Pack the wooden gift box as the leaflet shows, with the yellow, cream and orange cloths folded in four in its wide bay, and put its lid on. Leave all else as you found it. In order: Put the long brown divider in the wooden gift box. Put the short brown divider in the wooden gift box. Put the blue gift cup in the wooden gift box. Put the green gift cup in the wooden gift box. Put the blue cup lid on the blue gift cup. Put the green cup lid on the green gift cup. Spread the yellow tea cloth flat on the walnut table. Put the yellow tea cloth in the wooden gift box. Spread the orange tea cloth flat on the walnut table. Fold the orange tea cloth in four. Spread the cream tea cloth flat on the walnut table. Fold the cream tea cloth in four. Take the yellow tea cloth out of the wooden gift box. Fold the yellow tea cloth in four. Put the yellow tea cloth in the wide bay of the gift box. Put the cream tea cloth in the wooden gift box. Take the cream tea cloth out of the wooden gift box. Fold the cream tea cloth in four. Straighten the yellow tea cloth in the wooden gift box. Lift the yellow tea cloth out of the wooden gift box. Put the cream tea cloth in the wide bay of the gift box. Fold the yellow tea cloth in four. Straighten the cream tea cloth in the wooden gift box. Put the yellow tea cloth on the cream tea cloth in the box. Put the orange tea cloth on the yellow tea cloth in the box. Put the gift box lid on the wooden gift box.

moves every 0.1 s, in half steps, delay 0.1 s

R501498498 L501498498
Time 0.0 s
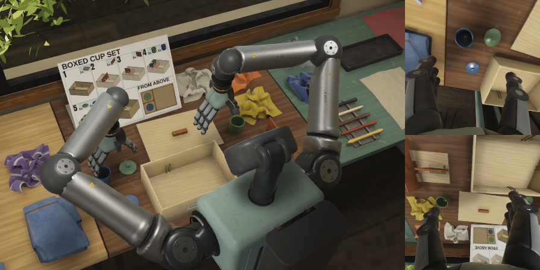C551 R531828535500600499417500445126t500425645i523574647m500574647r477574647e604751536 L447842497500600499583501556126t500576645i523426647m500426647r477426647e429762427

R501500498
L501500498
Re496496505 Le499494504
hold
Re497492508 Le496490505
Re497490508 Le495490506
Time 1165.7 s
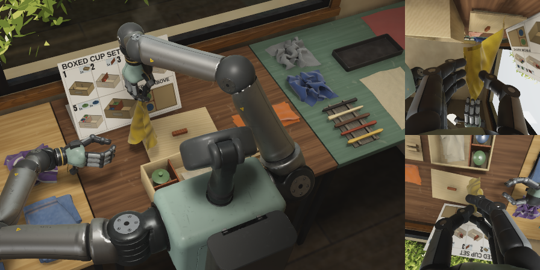C551 R469797531510599499421507440000t500495644i523497645m500510650r477497645e534725481 L441845511589518541458500591023t500521645i523480646m500480646r477480646e385804402

hold
hold
hold
hold
hold
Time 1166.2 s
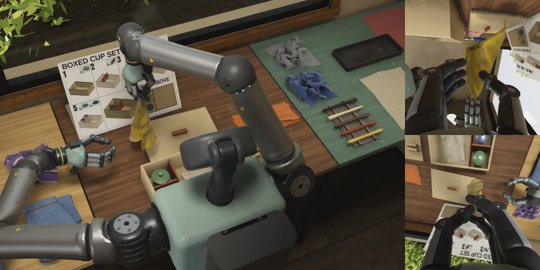C551 R469797531510599499421507440000t500495644i523497645m500510650r477497645e534725481 L441845511589518541458500591023t500521645i523480646m500480646r477480646e385804402

hold
hold
hold
hold
hold
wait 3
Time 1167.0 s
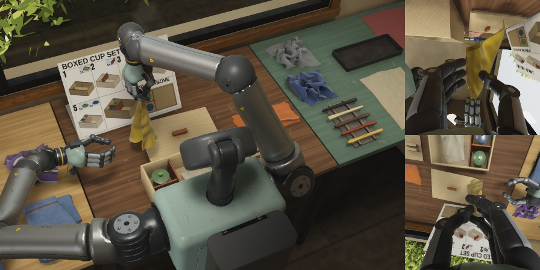C551 R469797531510599499421507440000t500495644i523497645m500510650r477497645e534725481 L441845511589518541458500591023t500521645i523480646m500480646r477480646e385804402

hold
hold
hold
hold
hold
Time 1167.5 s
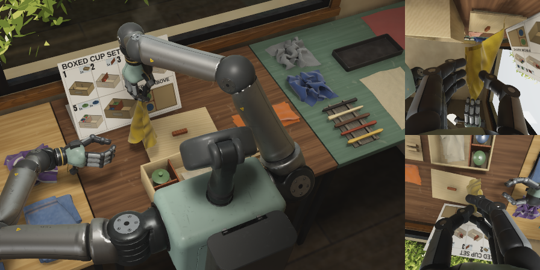C551 R469797531510599499421507440000t500495644i523497645m500510650r477497645e534725481 L441845511589518541458500591023t500521645i523480646m500480646r477480646e385804402

hold
hold
hold
hold
hold
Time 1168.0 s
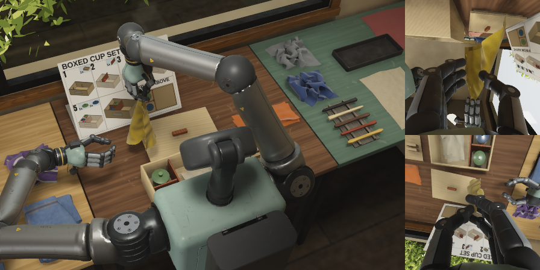C551 R469797531510599499421507440000t500495644i523497645m500510650r477497645e534725481 L441845511589518541458500591023t500521645i523480646m500480646r477480646e385804402

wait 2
R504498498498500503500
R506498499495500506500
R506498502495502509500
R504498501493502512500
R504496501490502515500
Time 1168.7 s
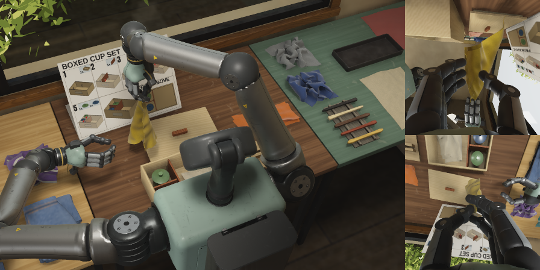C551 R469797531505600495420501440000t500495644i523497645m500510650r477497645e539724486 L441845511589518541458500591023t500521645i523480646m500480646r477480646e385804402

R506496502488504516500
R506496502486504517500
R506496502488504519500
R506496502488504519500
R506496502488504519500
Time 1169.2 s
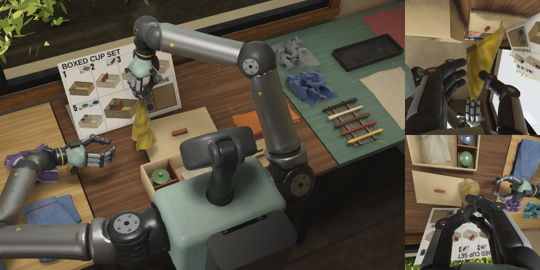C551 R470797532489598484419481444000t500495644i523497645m500511650r477497645e552725498 L441845511589518541458500591023t500521645i523480646m500480646r477480646e385804402

R506496502486502517500
R506496502486502517500
R506498502488504519500
R507498501488504519500
R506496499488502519500
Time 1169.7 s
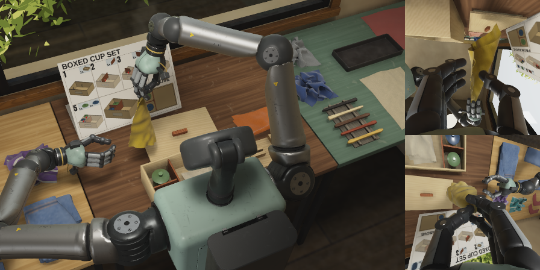C551 R470796532472592473423462450000t500495644i523497645m500511650r477497645e565730510 L441845511589518541458500591023t500521645i523480646m500480646r477480646e385804402

R504496501489502514500
R504498501491502511500
R504498501494502511500
R504498501494502508500
R504498498496500505500
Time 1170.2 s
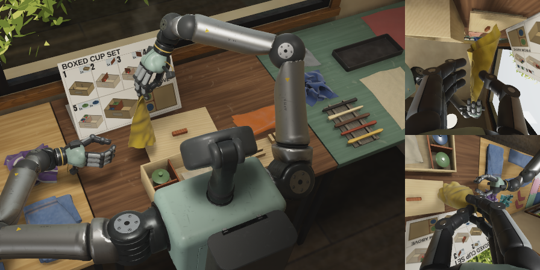C551 R470796533461586466427449455000t500495644i523497645m500511650r477497645e573735516 L441845511589518541458500591023t500521645i523480646m500480646r477480646e385804402

hold
hold
R503498500
hold
hold
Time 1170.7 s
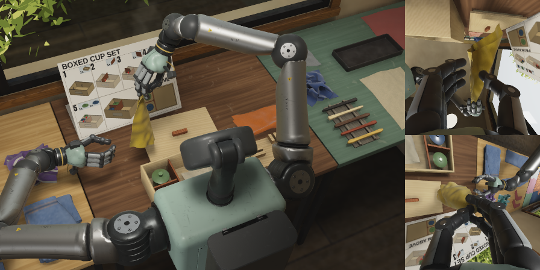C551 R470796533460585465428447455000t500495644i523497645m500511650r477497645e573735516 L441845511589518541458500591023t500521645i523480646m500480646r477480646e385804402

hold
hold
hold
hold
hold
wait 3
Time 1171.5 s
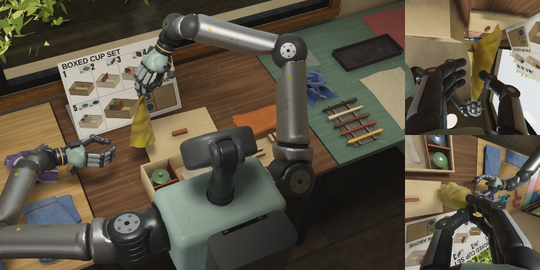C551 R470796533460585465428447455000t500495644i523497645m500511650r477497645e573735516 L441845511589518541458500591023t500521645i523480646m500480646r477480646e385804402

hold
hold
hold
hold
hold
hold
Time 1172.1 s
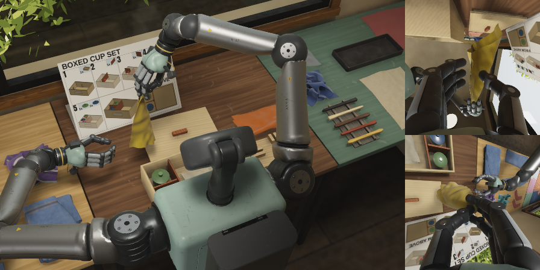C551 R470796533460585465428447455000t500495644i523497645m500511650r477497645e573735516 L441845511589518541458500591023t500521645i523480646m500480646r477480646e385804402

hold
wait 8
L506500499501500498500
L509502502
L513504503
L518504504501500498500
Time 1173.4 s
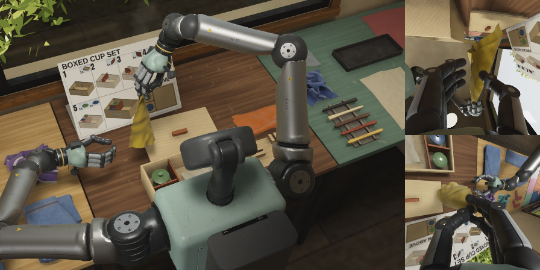C551 R470796533460585465428447455000t500495644i523497645m500511650r477497645e573735516 L442846511589517541458500591023t500521645i523480646m500480646r477480646e385805403

L522506505
L523510506501500498500
L525510507501500498500
L525508507501500498500
L525508507
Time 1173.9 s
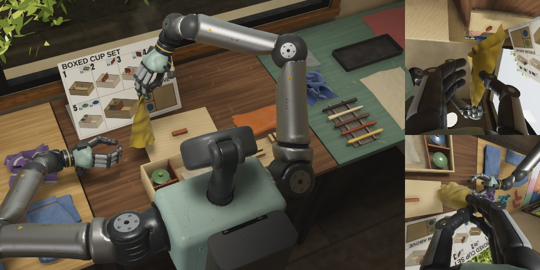C551 R470796533460585465428447455000t500495644i523497645m500511650r477497645e573735516 L447848513590515541458500591023t500521645i523480646m500480646r477480646e386807405

L525508507501500498500
L525504510
L525502510
L524502509
L519502508
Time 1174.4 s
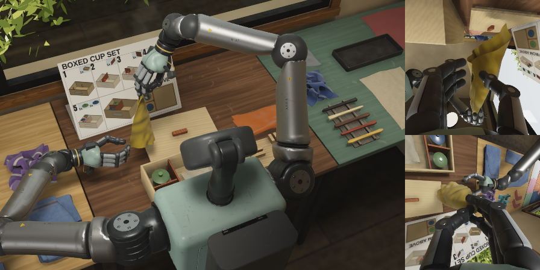C551 R470796533460585465428447455000t500495644i523497645m500511650r477497645e573735516 L454850516590514541458500591023t500521645i523480646m500480646r477480646e386810409

L516500505
L515500504
L512500504
L509500502
hold
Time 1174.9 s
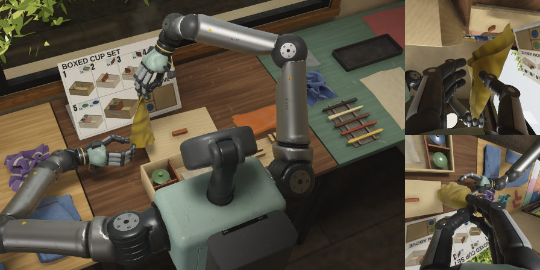C551 R470796533460585465428447455000t500495644i523497645m500511650r477497645e573735516 L457851518590514541458500591023t500521645i523480646m500480646r477480646e387811411

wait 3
L503498500
hold
Lt500496500i500504500m500504500r500503500
hold
Lt500496500i500504500m500504500r500504500
Lt500496500i500505500m500504500r500504500
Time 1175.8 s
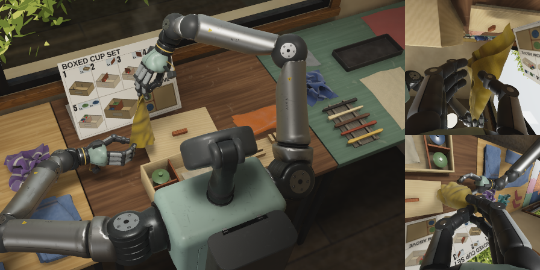C551 R470796533460585465428447455000t500495644i523497645m500511650r477497645e573735516 L457851518590514541458500591017t500518645i523483646m500483646r477482646e387811411

Lt500496500m500504500
Lt500496500i500505500m500504500r500504500
Lt500496500i500505500m500504500r500504500
Lt500496500i500505500m500504500
Lt500496500i500505500m500504500r500504500
